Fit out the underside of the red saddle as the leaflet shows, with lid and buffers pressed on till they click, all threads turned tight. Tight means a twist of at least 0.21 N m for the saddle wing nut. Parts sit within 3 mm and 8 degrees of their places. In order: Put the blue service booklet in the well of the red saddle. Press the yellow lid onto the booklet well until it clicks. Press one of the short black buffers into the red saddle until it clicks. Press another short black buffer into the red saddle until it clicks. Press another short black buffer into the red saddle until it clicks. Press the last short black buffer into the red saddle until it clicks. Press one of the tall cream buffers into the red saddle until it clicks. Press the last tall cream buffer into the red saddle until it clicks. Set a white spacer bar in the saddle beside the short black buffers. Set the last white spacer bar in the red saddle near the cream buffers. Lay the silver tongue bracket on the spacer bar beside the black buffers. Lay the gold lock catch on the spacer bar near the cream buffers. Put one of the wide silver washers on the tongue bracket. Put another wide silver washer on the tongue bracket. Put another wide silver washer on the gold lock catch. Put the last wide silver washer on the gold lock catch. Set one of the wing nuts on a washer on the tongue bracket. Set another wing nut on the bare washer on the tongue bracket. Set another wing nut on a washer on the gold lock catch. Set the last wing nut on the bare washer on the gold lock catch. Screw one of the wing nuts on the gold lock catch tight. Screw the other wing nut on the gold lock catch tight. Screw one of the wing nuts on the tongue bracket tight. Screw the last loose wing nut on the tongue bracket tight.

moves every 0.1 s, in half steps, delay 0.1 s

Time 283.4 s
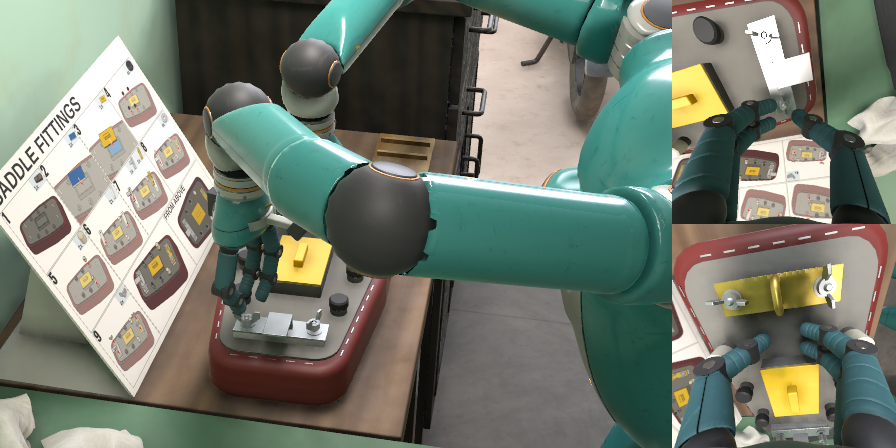C534 R490706560500600501597500476032t500476644i512525645m488525645e530635622 L472696510501600500454501411016t500517645i512484646m488484646e506625445

L497518494498450498500
L497526494500462498500
L498530498500486500500
L498520500
L500508502500500500500
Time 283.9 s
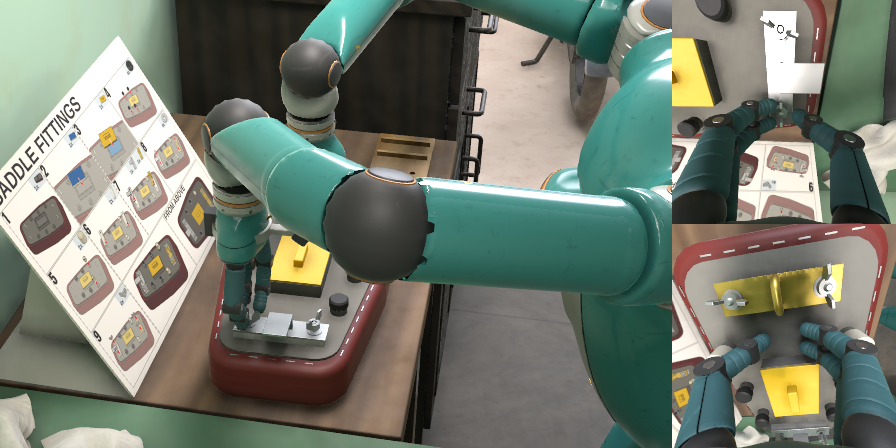C534 R490706560500600501597500476032t500476644i512525645m488525645e530635622 L472701509501600500479500402016t500517645i512484646m488484646e506627445

hold
L498500500
Lt500496500i500503500m500504500
Lt500495500i500504500
Lt500495500m500505500
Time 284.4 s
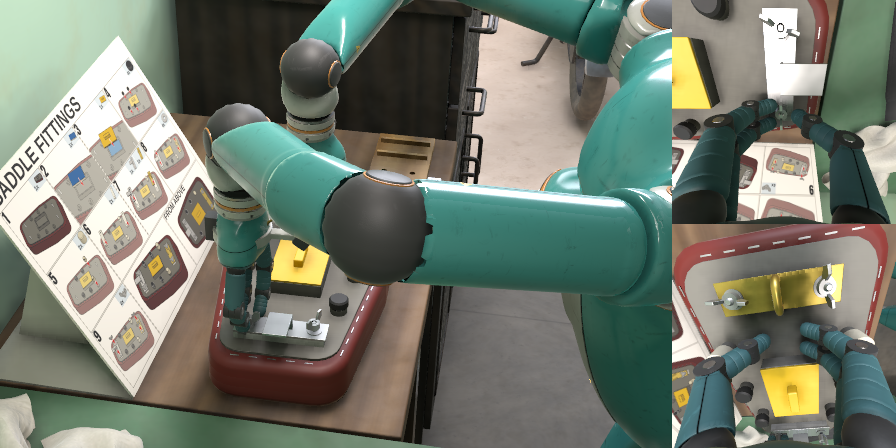C534 R490706560500600501597500476032t500476644i512525645m488525645e530635622 L472702509501600500479500402015t500517645i512484646m488484646e506627445

Lt500495500i500504500m500505500
Lt500495500i500504500m500505500
Lt500495500i500499500m500505500
Lt500493497i500505498m500505498
Lt500480489i500516493m500515492
Lt500470479i500526487m500525486
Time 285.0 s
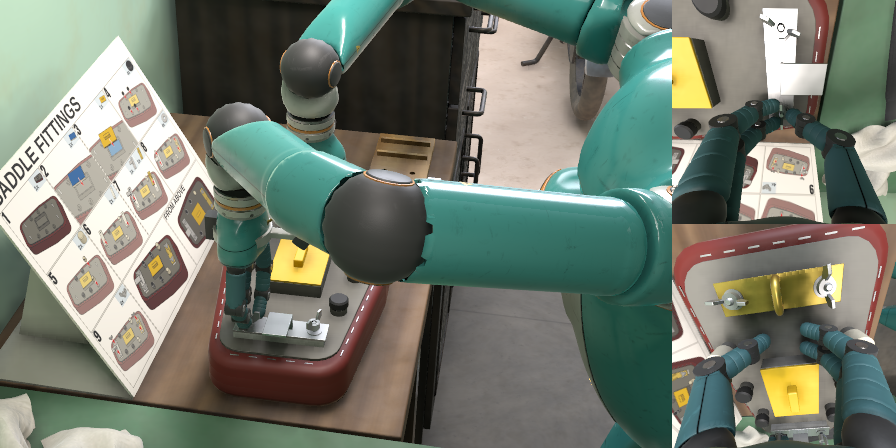C534 R490706560500600501597500476032t500476644i512525645m488525645e530635622 L472702509501600500479500402004t500510646i512488647m488490647e506627445

Lt500469477i500527485m500527484
Lt500475483i500525487m500525486
Lt500480488i500521490m500521490
Lt500482490i500519491m500519491
Lt500479487i500522489m500522489
Lt500476483i500524487m500524486
L498504498500506500500t500473480i500526485m500526484
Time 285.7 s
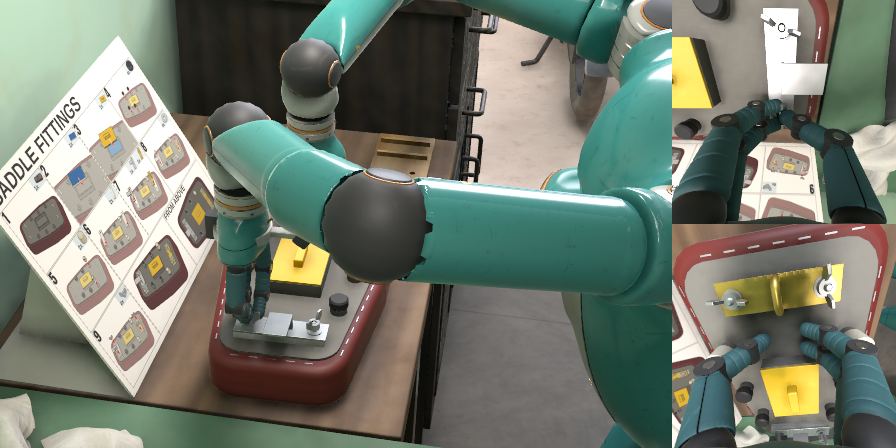C534 R490706560500600501597500476032t500476644i512525645m488525645e530635622 L472702510501600499479500402000t500504643i512490646m488492646e506627445

L498504500500540500500
L498504500502576498500t500473481m500526485e500502498
L496504500502594498500
L496504500500598500500
L498504500500598500500
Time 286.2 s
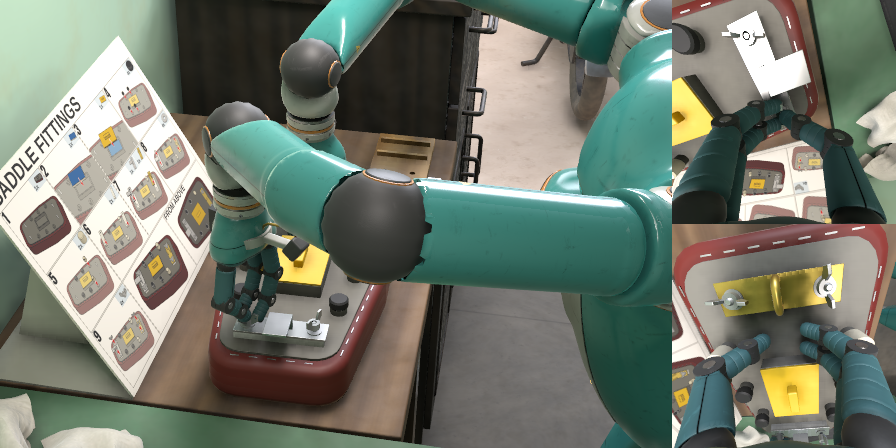C534 R490706560500600501597500476032t500476644i512525645m488525645e530635622 L472702510501600499438500422000t500504642i512490646m488492646e505628446

L498504500502598500500
L498504500502598498500
L498504500500600500500t500472480i500523487
L498504500500600502500
L498506500502600502500e500506496
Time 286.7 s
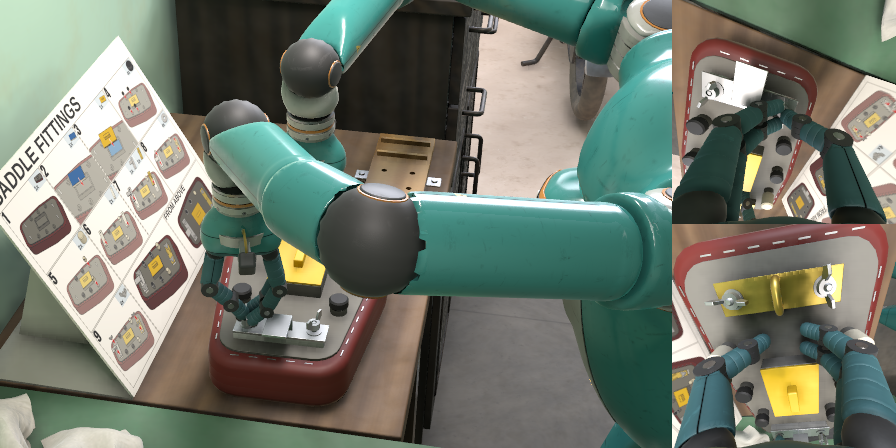C534 R490706560500600501597500476032t500476644i512525645m488525645e530635622 L472702510502600499400502499000t500505643i512492646m488493646e505631445

L498504500502600502500
L498504502502598502500
L498504502500598500500t500472479i500526485m500523486
L500504502500600500500
L500504502502600500500
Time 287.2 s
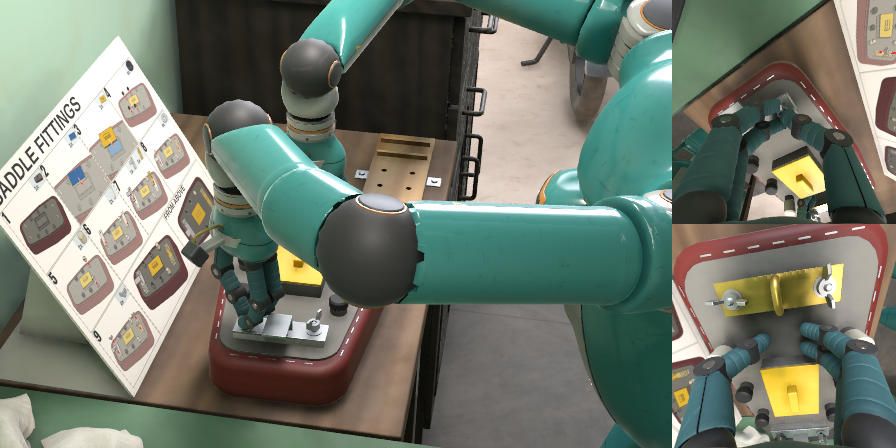C534 R490706560500600501597500476032t500476644i512525645m488525645e530635622 L472702510501600500430501571000t500504643i512490647m488495646e504633445

L500504502502600500500e500504498
L500504500500600500500
L502504500500600500500i500528484m500522487
L502504500498600500500
L502504500498592500500
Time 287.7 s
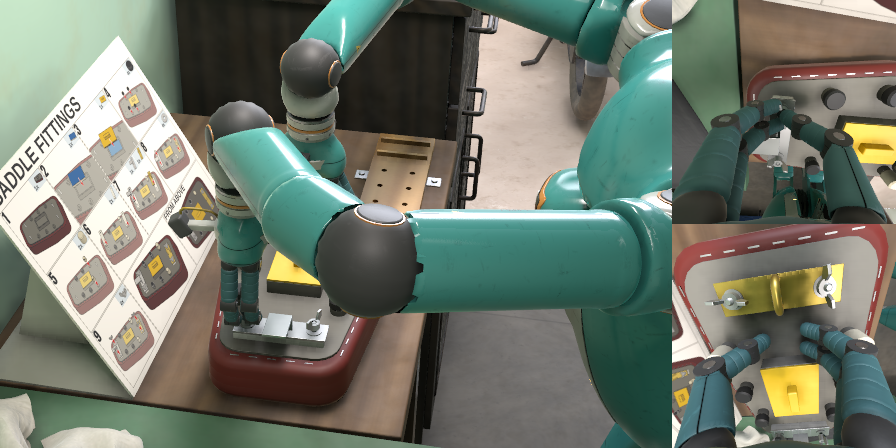C534 R490706560500600501597500476032t500476644i512525645m488525645e530635622 L473702511500600501521499598000t500504643i512489647m488495646e504635443

L500504500498560498500
L500504500i500530483m500520488
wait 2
Lt500485492i500517493m500510495
L500502500t500499500i500501500m500501500
L500500500t500502500i500499500m500498500
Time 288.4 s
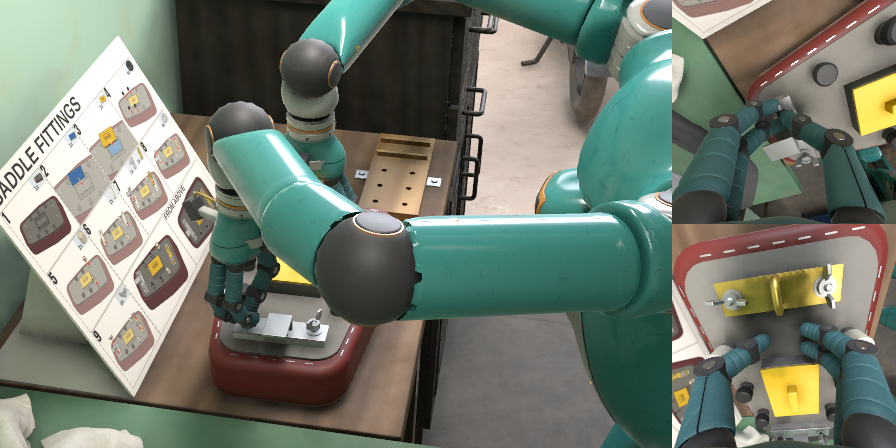C534 R490706560500600501597500476032t500476644i512525645m488525645e530635622 L473702510501600501560499580000t500504643i512488647m488496645e504636443

L500500502t500503500i500497500m500497500
Lt500504500i500497500m500496500
L500498500t500510501i500493499m500489500
L504488498500496500500t500523502i500484499m500481501
L510476495500488500500t500524502m500481501
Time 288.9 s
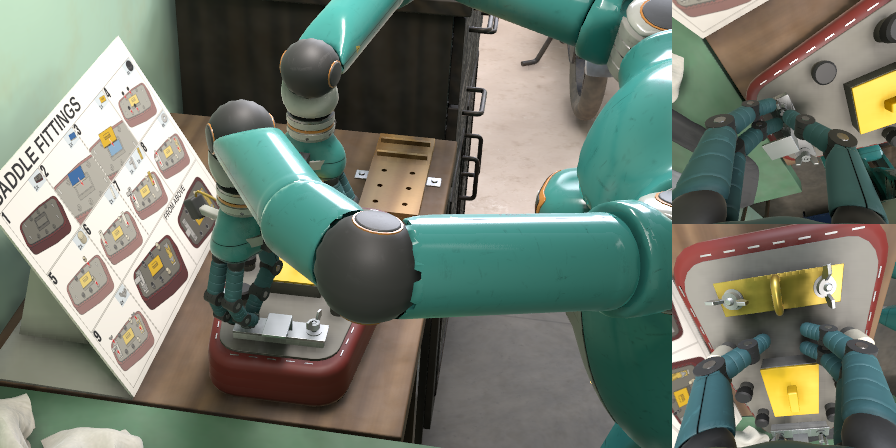C534 R490706560500600501597500476032t500476644i512525645m488525645e530635622 L473702511501600500561499579002t500507643i512484647m488492646e504636443

L519472490500474500500t500516502i500491500
L527474485500462500500t500506501m500493500
L530480483500454500500i500501500e515476476
L534486482500448498500i500501500
L536496482500448498500m500499500
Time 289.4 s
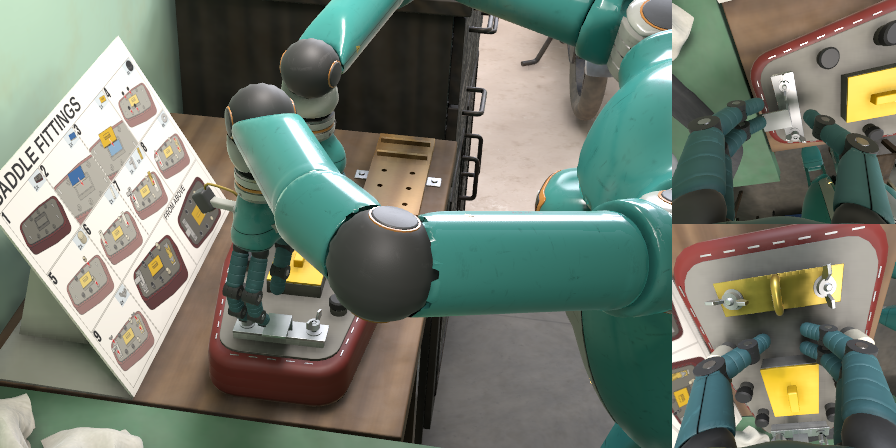C534 R490706560500600501597500476032t500476644i512525645m488525645e530635622 L479695507500600500538500593042t500531646i512470647m488472647e507631438

L536502480498450498500
L532510482498460498500
L527514487500470498500
L515510492
L504504498500496500500
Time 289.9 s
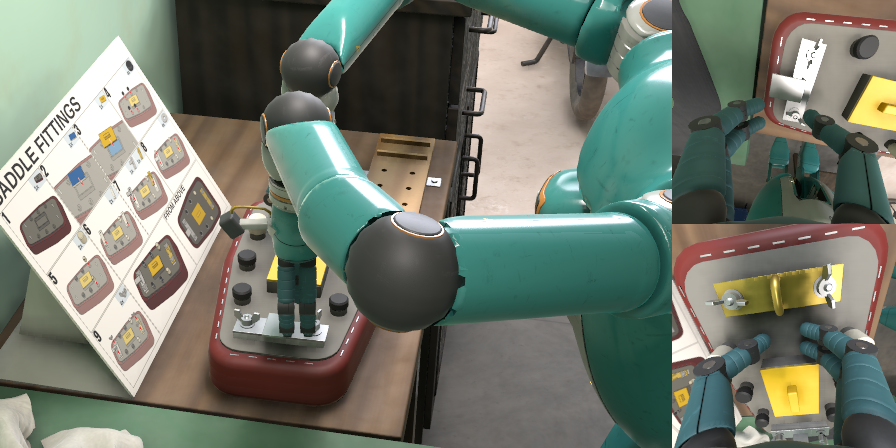C534 R490706560500600501597500476032t500476644i512525645m488525645e530635622 L489695502501600499498501600042t500530646i512471647m488471647e511630432

hold
hold
hold
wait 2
L496512500
L496524502
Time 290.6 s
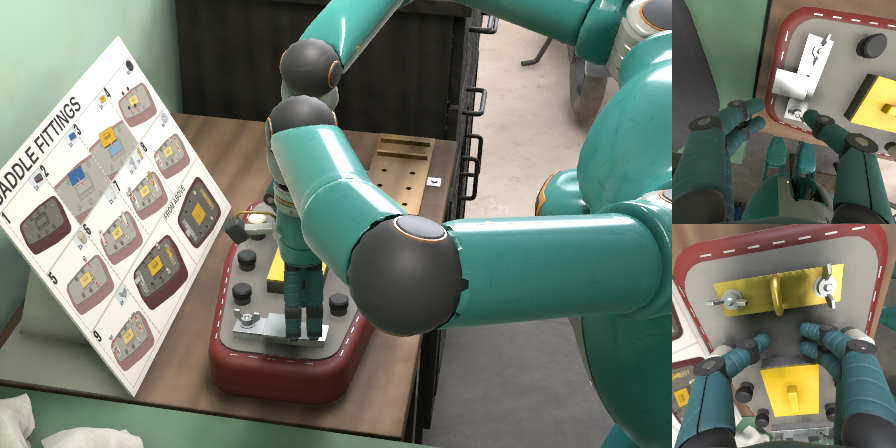C534 R490706560500600501597500476032t500476644i512525645m488525645e530635622 L489696502501600500496501600042t500530646i512471647m488471647e511630432

L500526502
L502520504
L507512505
L511506509
L519502506
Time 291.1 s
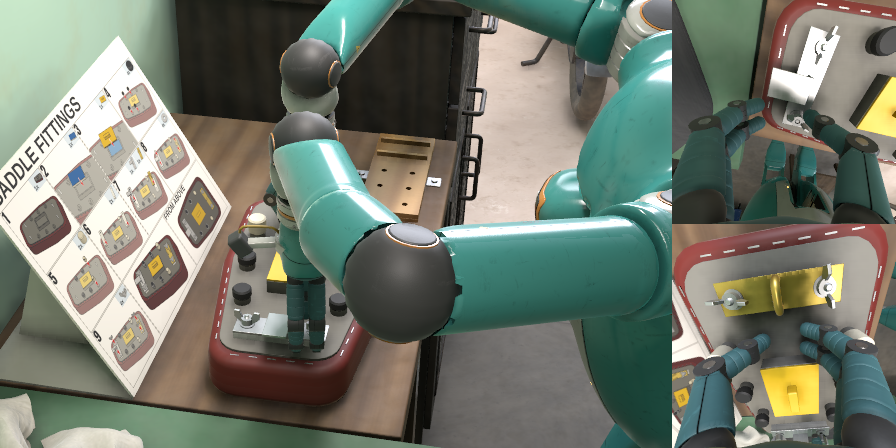C534 R490706560500600501597500476032t500476644i512525645m488525645e530635622 L490701503501600499496501600042t500530646i512471647m488471647e510632432

L526500501
L527500489e511490487
L522502479
L511502471
L500502468t500497499
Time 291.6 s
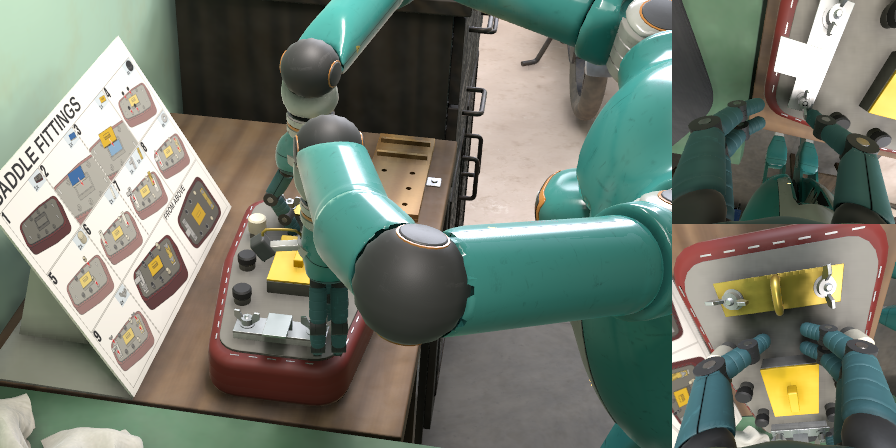C534 R490706560500600501597500476032t500476644i512525645m488525645e530635622 L496701501501600500496500600044t500532646i512471647m488471647e512630430

L489502471
L477502476t500495499
L468502485t500495499
L463500496t500495499
L465500512
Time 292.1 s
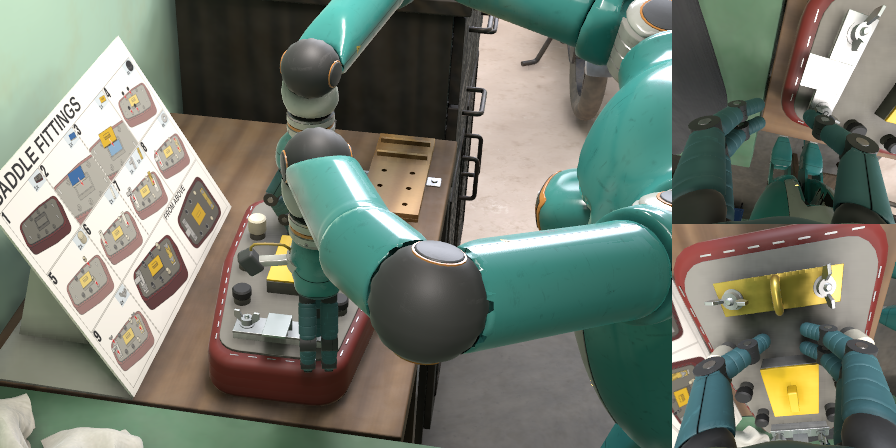C534 R490706560500600501597500476032t500476644i512525645m488525645e530635622 L493701495501600500497500600042t500530645i512471647m488471647e515631425

L470502523
L483502530t500501501
L496502533t500503501
L509502531t500505501
L519502526t500506501
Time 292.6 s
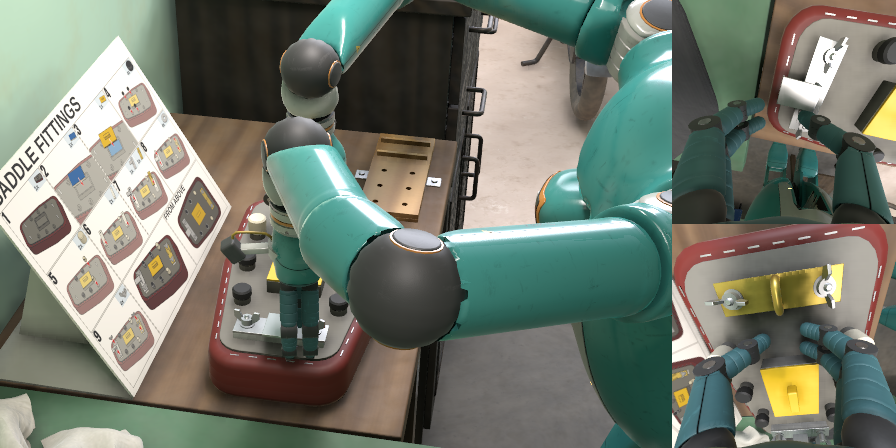C534 R490706560500600501597500476032t500476644i512525645m488525645e530635622 L488701501501600499496501600036t500525644i512471647m488471647e511632431

L528502515t500507501
L532500502t500506501e506490495
L531500489
L524502479
L513504470
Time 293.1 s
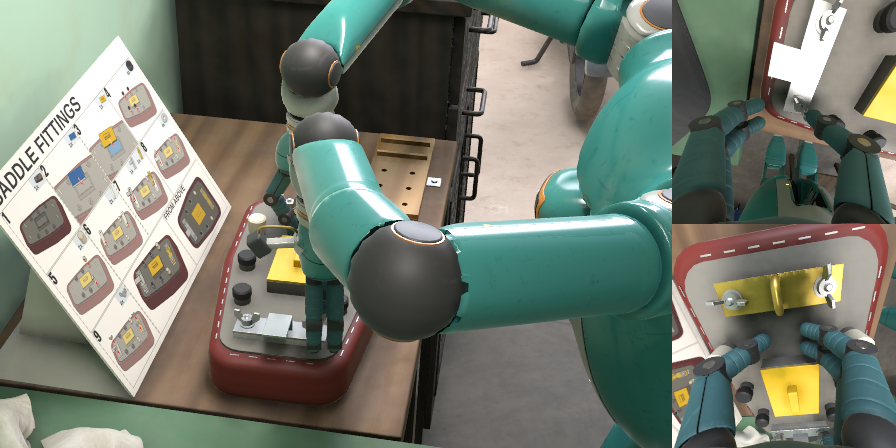C534 R490706560500600501597500476032t500476644i512525645m488525645e530635622 L496701502501600500496500600045t500534646i512471647m488471647e511631431

L500502468t500498500
L487502469t500496500
L477502476t500495500
L468500487t500493499
L462500498t500494499
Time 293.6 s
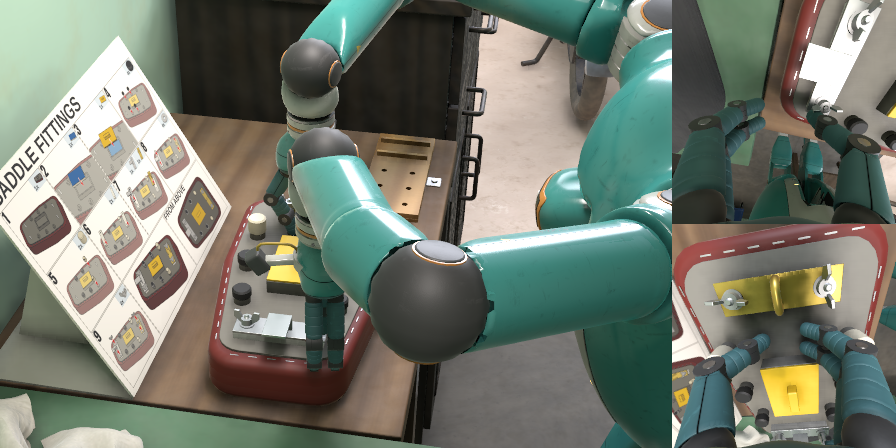C534 R490706560500600501597500476032t500476644i512525645m488525645e530635622 L494701495501600500497500600045t500533646i512471647m488471647e515631425

L463502512t500495499
L470502523
L483500530
L496500533t500502501
L509502531t500504501
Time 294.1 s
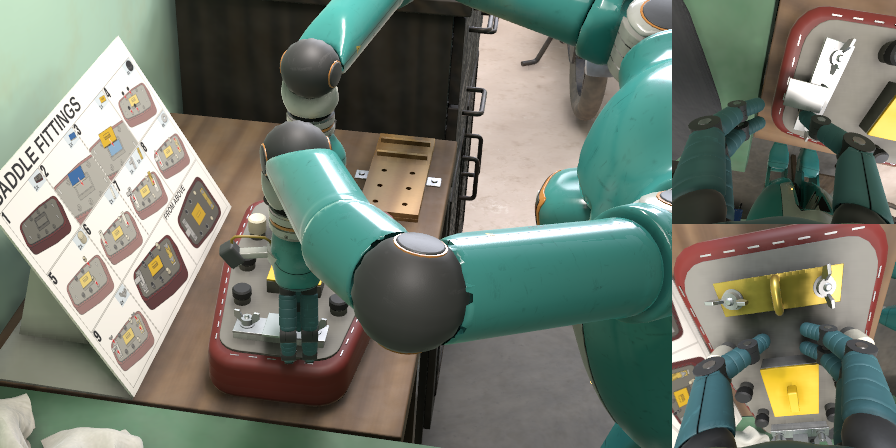C534 R490706560500600501597500476032t500476644i512525645m488525645e530635622 L488701499501600499496501600037t500525645i512471647m488471647e512632429

L521502526t500506501
L528502515t500507501e499492506
L532502502t500506501e504490500
L531502489t500505501
L524502479
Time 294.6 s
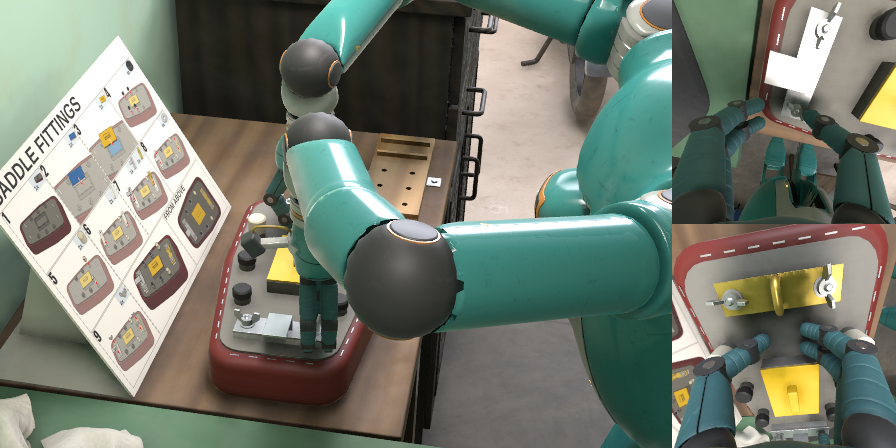C534 R490706560500600501597500476032t500476644i512525645m488525645e530635622 L494701503501600499496501600044t500532646i512471647m488471647e510631432

L511502471
L500502468t500498499
L487502471t500496499
L477502476t500494499
L468502485t500493499
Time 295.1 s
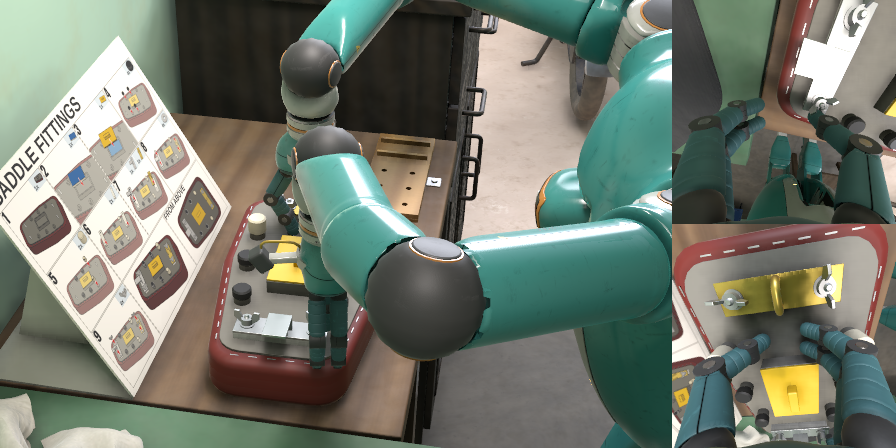C534 R490706560500600501597500476032t500476644i512525645m488525645e530635622 L496701496501600500497500600047t500535646i512471647m488471647e514631426

L461502496t500493499
L465500512
L470500523
L483500532
L496502535t500502501
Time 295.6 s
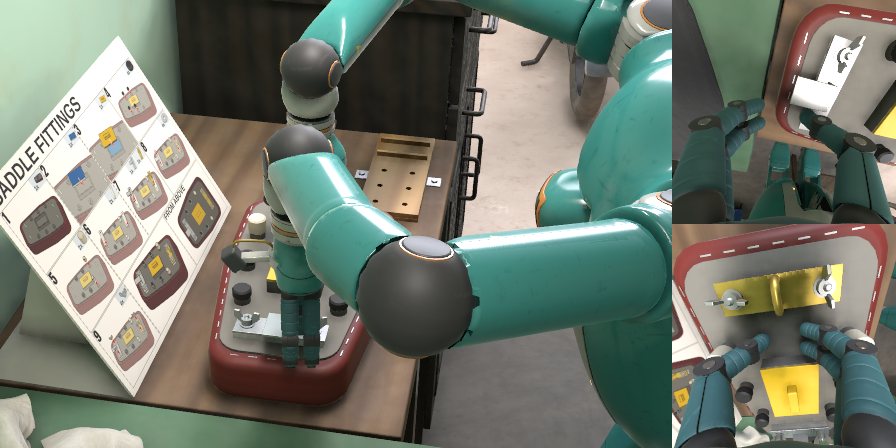C534 R490706560500600501597500476032t500476644i512525645m488525645e530635622 L489701497501600500496500600038t500526645i512471647m488471647e513632428

L509502531t500504501
L521502524t500506501
L528502513t500506501
L532502502t500506501
L531502491t500505501e510492485
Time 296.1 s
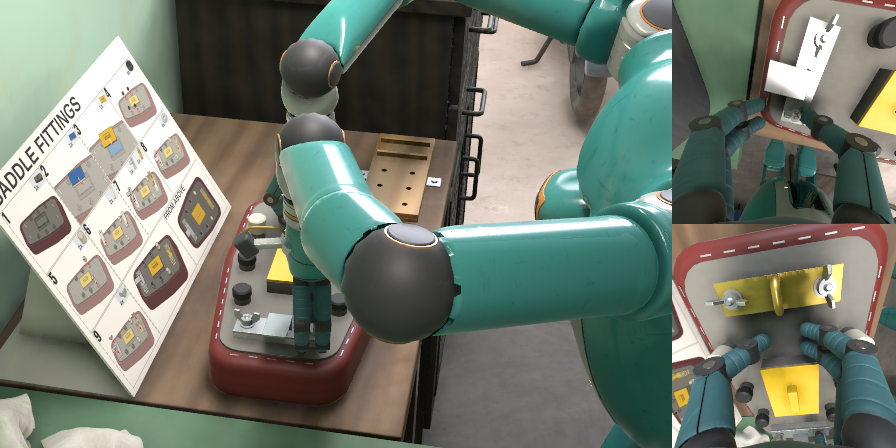C534 R490706560500600501597500476032t500476644i512525645m488525645e530635622 L492701503501600500496500600041t500529645i512471647m488471647e510632432

L524502479e516488478
L511502471e517494474
L500502468t500498500
L487502469t500496499
L477502476t500494499
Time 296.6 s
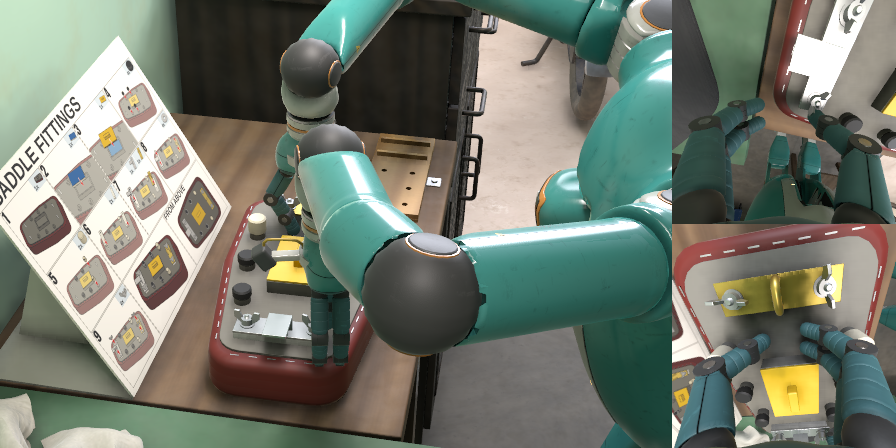C534 R490706560500600501597500476032t500476644i512525645m488525645e530635622 L496702497501600500496500600048t500536646i512471647m488471647e514631427

L468502487t500493499
L462500498t500493499
L463500512
L470502523
L485502530
